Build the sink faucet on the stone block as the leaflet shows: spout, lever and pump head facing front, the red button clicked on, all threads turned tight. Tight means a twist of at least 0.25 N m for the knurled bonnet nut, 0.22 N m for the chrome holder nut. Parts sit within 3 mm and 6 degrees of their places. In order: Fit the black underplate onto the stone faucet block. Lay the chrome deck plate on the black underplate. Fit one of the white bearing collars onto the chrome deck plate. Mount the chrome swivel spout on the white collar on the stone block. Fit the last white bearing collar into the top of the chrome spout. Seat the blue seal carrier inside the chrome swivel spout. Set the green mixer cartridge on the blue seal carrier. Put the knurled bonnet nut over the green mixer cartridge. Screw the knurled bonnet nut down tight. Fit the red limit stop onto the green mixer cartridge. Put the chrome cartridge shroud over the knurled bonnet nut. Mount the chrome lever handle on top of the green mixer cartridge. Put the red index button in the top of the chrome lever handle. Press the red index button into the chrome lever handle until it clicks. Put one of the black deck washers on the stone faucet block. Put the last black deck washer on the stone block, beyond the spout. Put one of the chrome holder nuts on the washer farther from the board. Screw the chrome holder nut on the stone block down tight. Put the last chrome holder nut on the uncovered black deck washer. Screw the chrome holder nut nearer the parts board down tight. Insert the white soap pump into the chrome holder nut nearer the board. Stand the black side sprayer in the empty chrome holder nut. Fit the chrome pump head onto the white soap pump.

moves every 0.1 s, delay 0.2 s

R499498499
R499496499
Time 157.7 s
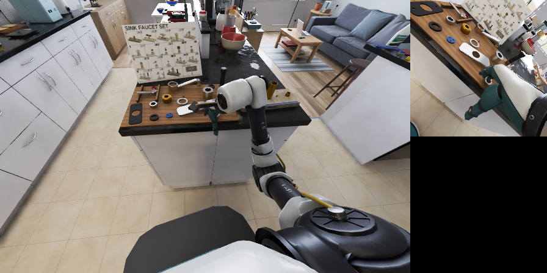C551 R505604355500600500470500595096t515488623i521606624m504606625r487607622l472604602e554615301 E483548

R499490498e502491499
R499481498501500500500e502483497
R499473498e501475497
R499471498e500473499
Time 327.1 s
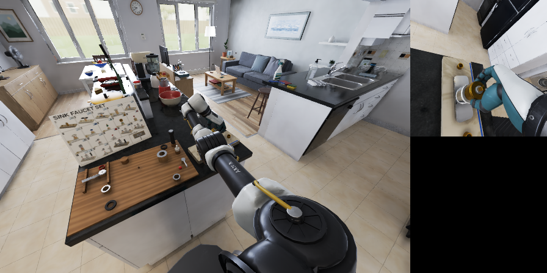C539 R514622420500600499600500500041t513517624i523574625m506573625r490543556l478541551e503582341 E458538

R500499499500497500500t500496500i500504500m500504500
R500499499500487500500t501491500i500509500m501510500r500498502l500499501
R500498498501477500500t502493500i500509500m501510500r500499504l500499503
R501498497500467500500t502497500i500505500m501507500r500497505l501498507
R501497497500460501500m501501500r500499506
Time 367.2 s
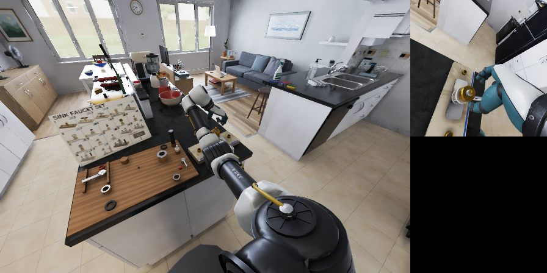C539 R514609419500600499594501534061t515506625i522590626m506575622r490540566l478539559e509591338 E458538

Ri495510498m501484464
hold
Rt500498499m500499493
Rm500500498
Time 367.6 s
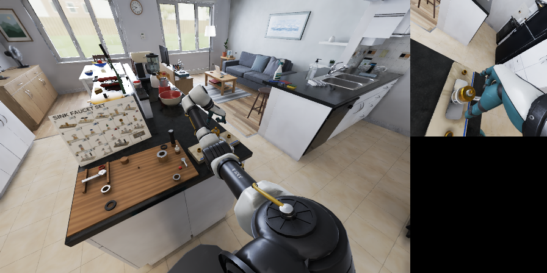C539 R514609419500600500594501534070t515489623i516605624m506544578r490540566l478539559e509591338 E458538

hold
hold
hold
B503503502
B509511507
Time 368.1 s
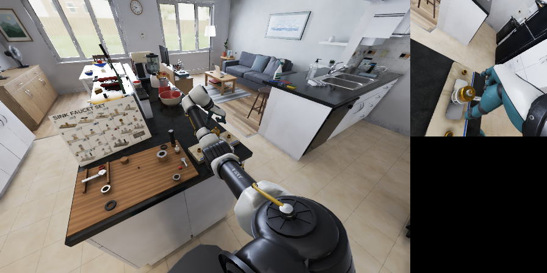C539 R514609419500600499594501534071t515488623i515604624m506544574r490540566l478539559e509591338 E458538

R497498499 B517522514
B526533520
B532541525
B536546528
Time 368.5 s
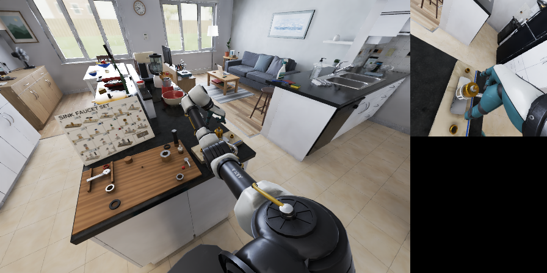C539 R512609419499600499594501534071t515488623i515604624m506544574r490540566l478539559e505591338 E458538

B538549530
B536547528
B533543526
B527535522
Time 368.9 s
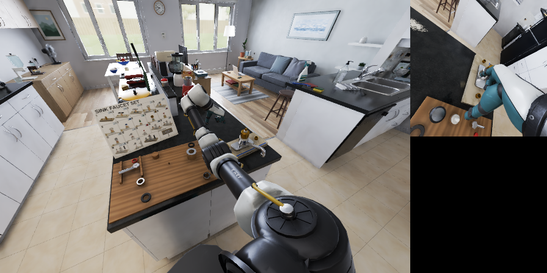C539 R513609419500600500594500534071t515488623i515604624m506544574r490540566l478539559e509591337 E458538

B521527517
B512515510
hold
hold
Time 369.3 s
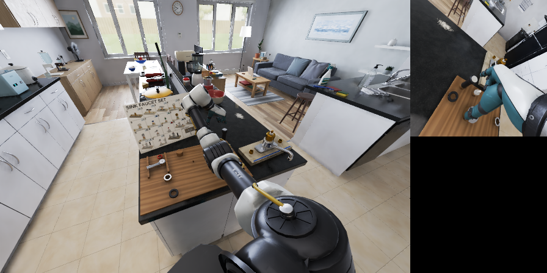C539 R515609419500600500594500534071t515488623i515604624m506544574r490540566l478539559e512591338 E458538

hold
hold
hold
hold
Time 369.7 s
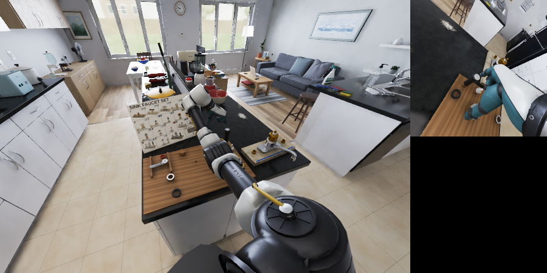C539 R514609419499600499594501534071t515488623i515604624m506544574r490540566l478539559e509591338 E458538

hold
hold
hold
hold
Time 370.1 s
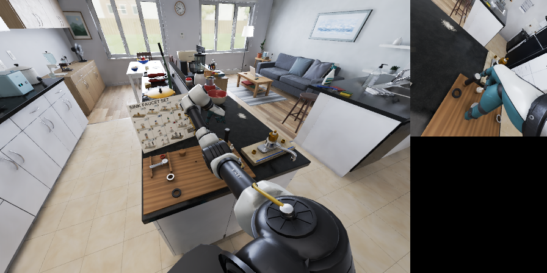C539 R513609419500600500594500534071t515488623i515604624m506544574r490540566l478539559e509591338 E458538

hold
R497499497t500502501i500499500
R488502495500496500500t500516501i500488501
R478507492500492500500t500518499i500488501
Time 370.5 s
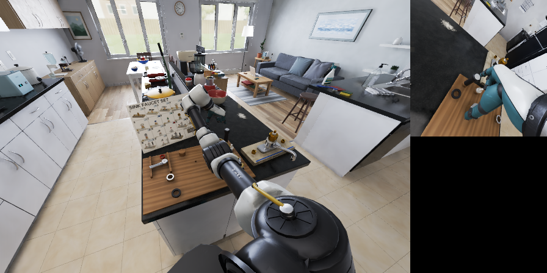C539 R513609419500600499594501534071t515488623i515604624m506544574r490540566l478539559e508591338 E458538

R466513488500487500500t500514497i500490499
R457517484500484500500t500509492i500491490
R452518483501483500500t500511485i500489483
R451518483501483500500t501511486i501490484
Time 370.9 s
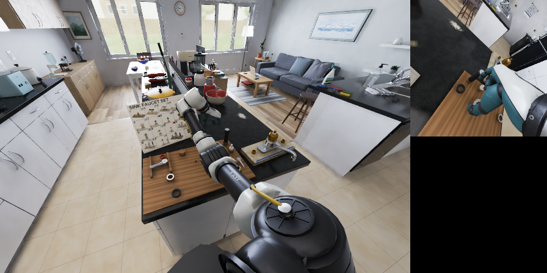C539 R505613417500600499590501543047t516505622i515591626m506544574r490540566l478539559e505595335 E458538

R451519484500482500500t499505495i500497498
R450520483500482500500t500507497i501493500m500500498r500500498l501500499
R450519483500482500500t499499500i500499499m500500499r499500500l501500500
R451518484500483500500t500506498i501492494m500500498r500500498l501500499
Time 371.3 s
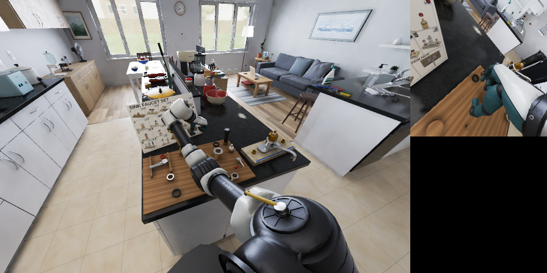C539 R486621411500600500577500564029t516517608i516578610m506544574r490540566l478539559e497603327 E458538

R451519484500482501500t501511498i502489494m500500497r500500497l500500497
R452519483500482501500t501500499i500501499m500500501r500500501l500500501
R452519483501482501500r500500502
R451518484501483500500t500493499r500500502l500500502
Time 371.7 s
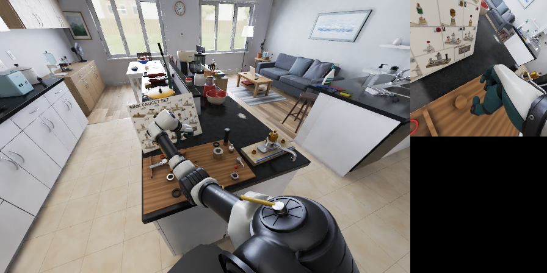C539 R466629405500600499558500581019t516522608i517570607m506544572r490540564l479539558e489606318 E458538

R452518484500483500500r500500501l500500501
R455517485500484501500
R464513488501487501500
R474509491501491501500
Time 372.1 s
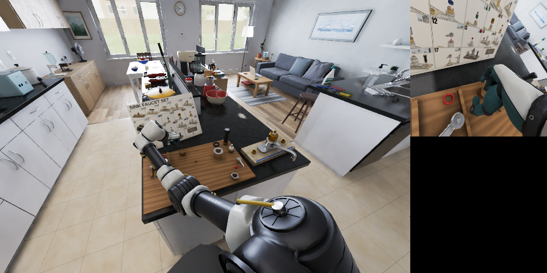C539 R446638399501600500537500593025t516519606i516575608m506544574r490540566l479539559e481607311 E458538

R487503495500495500500
R496501497500498500500
hold
hold
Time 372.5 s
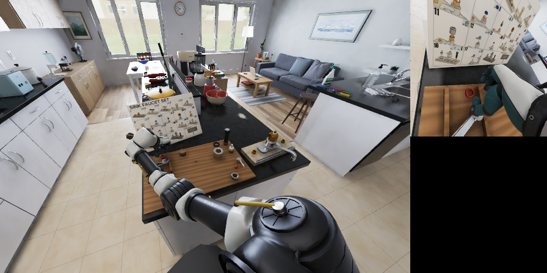C539 R435643396500600500523500597026t516519606i516575608m506544574r490540566l478539560e477606308 E458538

hold
R500507498
R500516499
R501521499
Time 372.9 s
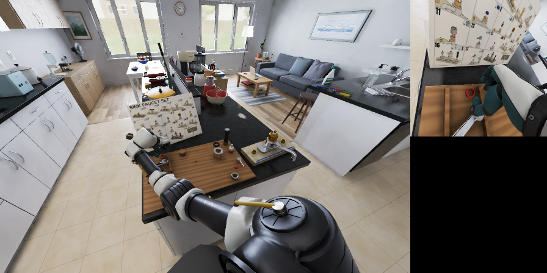C539 R435643396500600500523500597026t516519606i516575608m506544574r490540566l478539560e477606308 E458538

R501519499
R501515498
R500510499
R500504499
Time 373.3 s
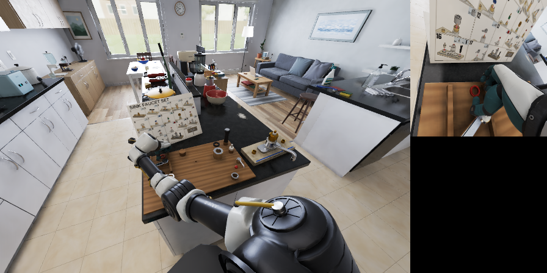C539 R435651396500600500523500597026t516519606i516575608m506544574r490540566l478539560e478607307 E458538

hold
hold
Rt501504500i501495500
hold
Ri500495500
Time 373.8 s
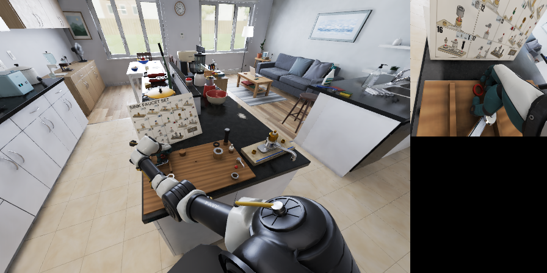C539 R435654396500600500523500597026t516519606i516575608m506544574r490540566l478539560e478607307 E458538

Rt500502500i500495500
Ri501495500
Rt500502500i501495500
Rt500503500i500495500
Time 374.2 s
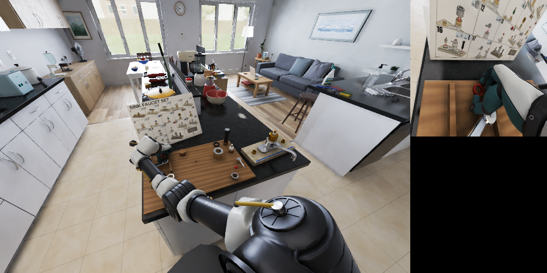C539 R435654396500600500523500597019t517523606i517570608m506544574r490540566l478539560e478607307 E458538

Rt500504500i500495500
Rt500501500i500499499
Rt500503499i501497498m500500498r500500498l501500498
Rm500500497r500500497
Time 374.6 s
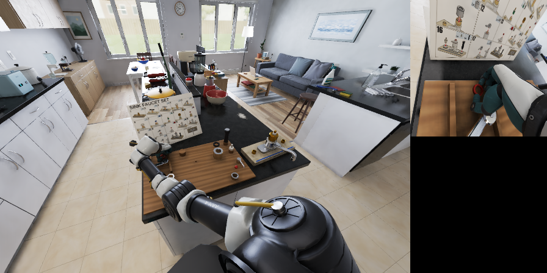C539 R435654396500600500523500597014t517525607i517565609m506544574r490540566l478539560e478607307 E458538

Rt500504499i501495498m500500497l501500497
Rt500503499m500500497r500500497
Rm500500497r500500497l500500497
Rm500500497r500500497
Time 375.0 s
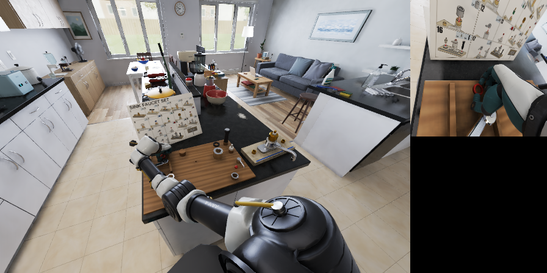C539 R435654396500600500523500597013t517526607i518566608m506544571r490540563l479539557e478607307 E458538

hold
R500492499m500500497r500501497l500501498
R500481499
R500468499
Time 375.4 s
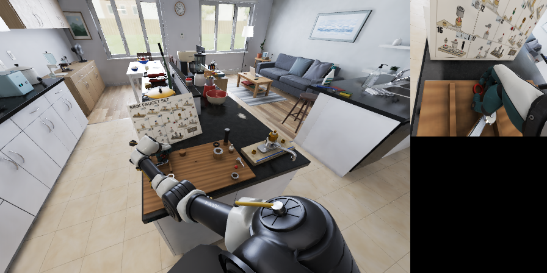C539 R435653396500600500523500597013t517526607i518566608m506544568r490540560l479539555e478607307 E458538

R500462498m500501498r500501499l500501499
R500460498
R500460498
R500460499
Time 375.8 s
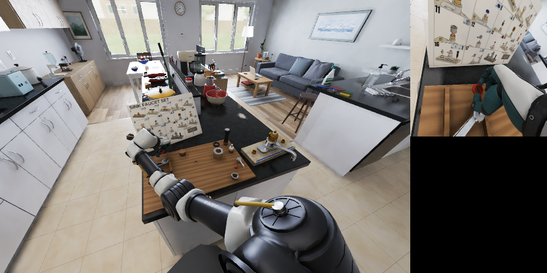C539 R435642396500600500523500597014t517526607i518565608m506544565r490541558l478541553e478606307 E458538

R500459499
R502459500500501500500
R507458502500502500500
R516461506500505500500
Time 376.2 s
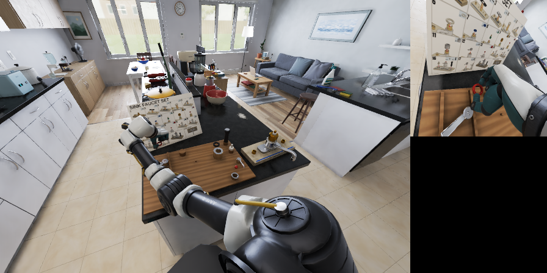C539 R435626396500600500523500597014t517526607i518565608m506545564r490541558l478541552e475602309 E458538

R527465511500508500500
R538475516500511500500
R547485520500513500500
R552493521500514500500
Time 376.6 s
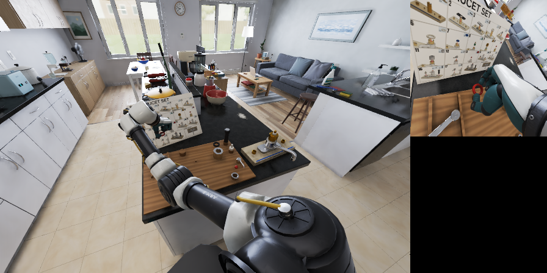C539 R443611400500600500531500595014t517526607i518565608m506545564r490541558l478541552e475598314 E458538

R554496522500515500500
R553498522500516500500
R553499523500516499500
R553498523500515499500
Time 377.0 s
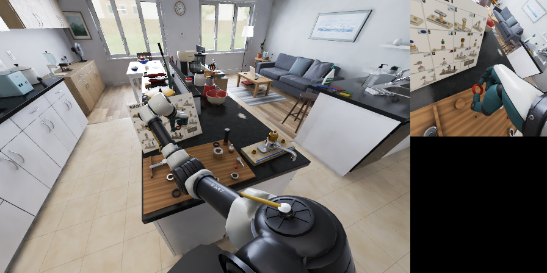C539 R464609409499600500550500587014t517526607i518565608m506545564r490541558l478541552e484597323 E458538

R554497523500515499500
R555497522500516500500
R554498522501516500500
R555498521501516500500
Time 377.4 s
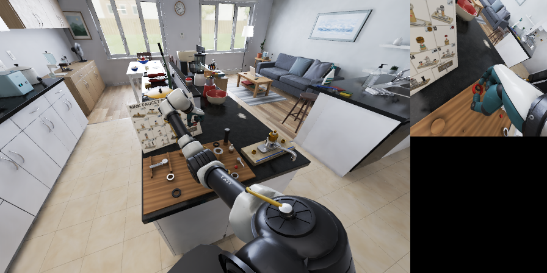C539 R486609419500600500567500574014t517526607i518565608m506545564r490541558l478541552e495595331 E458538

R555497517500516500500
R557497511500516500500
R558498505501516499500
R559498498501516499500
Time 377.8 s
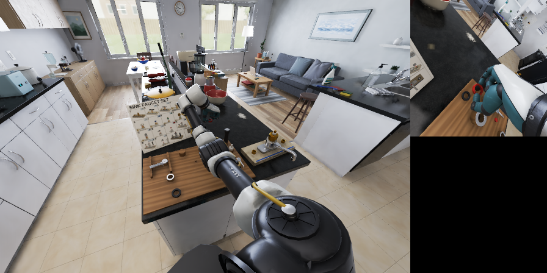C539 R508609427499600500582501557014t517526607i518565608m506545564r490541558l478541552e505588338 E458538

R558498491500515500500
R558497487500516500500
R558498485500516499500
R558498484500516499500
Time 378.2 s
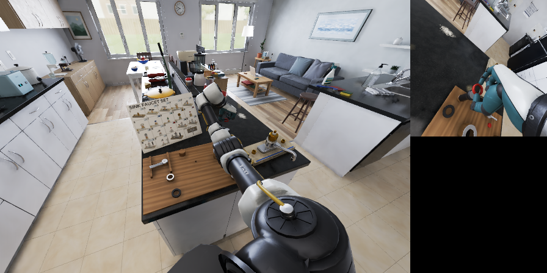C539 R532609426499600500593500537014t517526607i518565608m506545564r490541558l478541552e518588341 E458538

R558498484500515500500
R557497484500515500500
R558497484500516500500
R558498483500516500500t499503497i500495499r499501499
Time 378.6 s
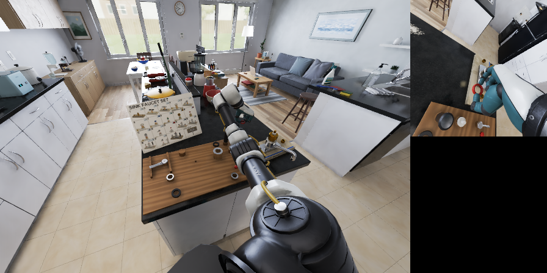C539 R555609421500600501599500516014t517526607i518565608m506545564r490541558l478541552e534589340 E458538

R557498484500515500500
R557499484500515499500
R556500484500515499500
R547504486500513500500
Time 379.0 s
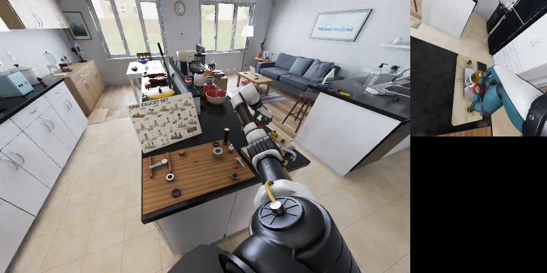C539 R582609415500600501600500491014t517527606i517566609m506545564r490542557l478541552e551585339 E458538

R533507489500509500500
R517508492500505500500
R506504495
R500500497
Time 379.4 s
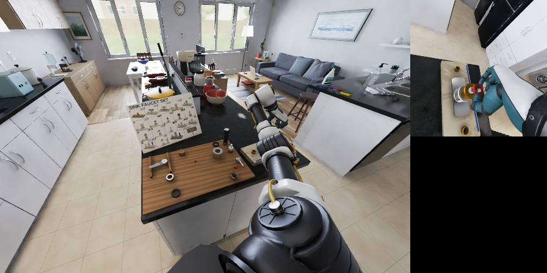C539 R596612411500600500598500478014t517527606i517566609m506545564r489542557l478541552e556582338 E458538

hold
hold
hold
hold
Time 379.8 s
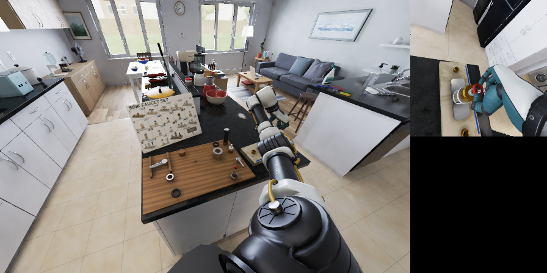C539 R597613411500600500597500477014t517527606i517566609m506545564r489542557l478541552e557582338 E458538

hold
R498498496
hold
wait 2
R500508497
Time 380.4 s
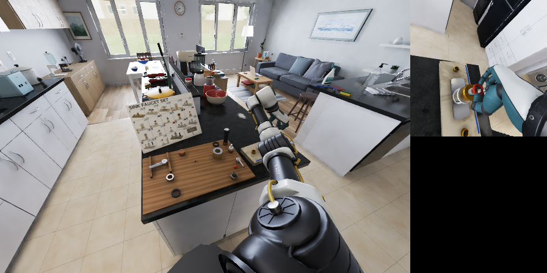C539 R597613411500600500597500477014t517527606i517566609m506545564r489542557l478541552e558582337 E458538

R500516497
R499517497
R499512497
R499509497
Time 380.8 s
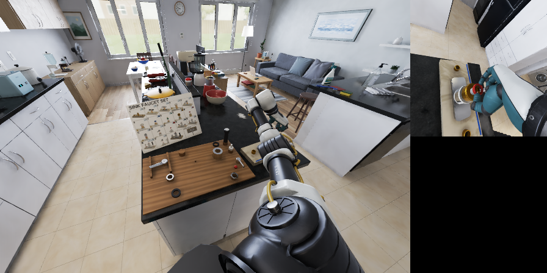C539 R597618411500600500597500477014t517527606i517566609m506545564r489542557l478541552e558583337 E458538

R499507497
hold
R499500497
hold
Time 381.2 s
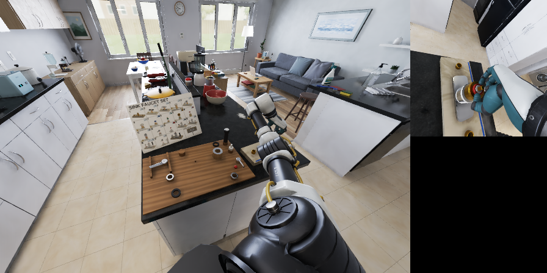C539 R597621411500600500597500477014t516527606i517566609m506545564r489542557l478541552e558585336 E458538

Rt500502499i501494497
hold
Rt500501500i501497499
Rt499500500i500500501
Rt500498500i500502500
Rt499495502i499504500
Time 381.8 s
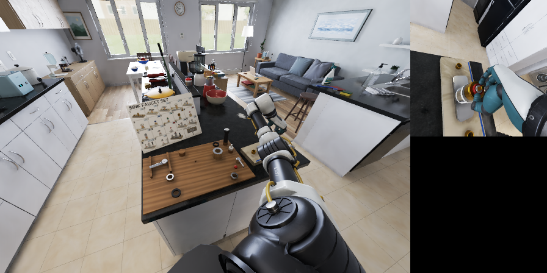C539 R597622411500600501597500477014t517527606i517567609m506545564r489542557l478541552e558585336 E458538

Rt500493501i499508499m500499503r500500502l500500502
Ri499508499m500499505l500500503
Rt500498499i499507499m500500506r500498506l501498505
Ri499502499m500500506
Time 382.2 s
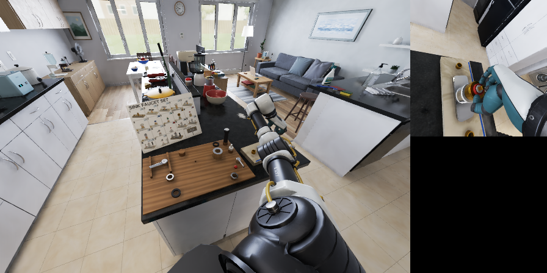C539 R597622411500600500597500477020t516522607i517570608m506544565r489542558l478541553e558585336 E458538

R499493497i500499500m500500502r500500503l500500502
R500485497i500497500m500500503r500500502l500500502
R500478498m500500503r500500502
R499477498
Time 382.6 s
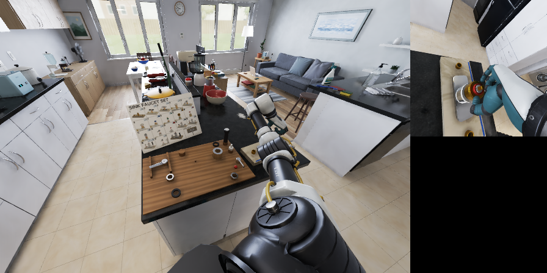C539 R597621411500600500597500477024t516520606i516576607m506544571r490540563l478539557e558585336 E458538

R498483497r500500502
R499491497l501500501
hold
hold
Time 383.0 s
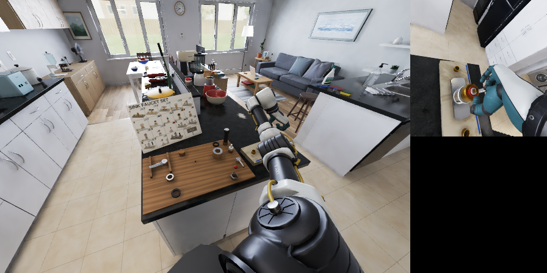C539 R597614411500600500597500477023t516520606i516573607m506544574r490540565l478539559e558582337 E458538

R499498497
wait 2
Rt501498504i500503506m500500504
Rt503490513i501513515m499502521
Rt501479517i504525517m499523542
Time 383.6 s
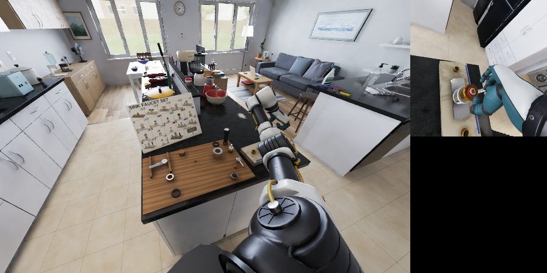C539 R597613411500600500597500477023t516520606i516573607m506544574r490541566l479539560e558582337 E458538

Rt498472512i504524510m500555544
Rt498477504i505515502m501553528
Rt499489500i504506499m501536510
Rt499495499i503504499m501518500
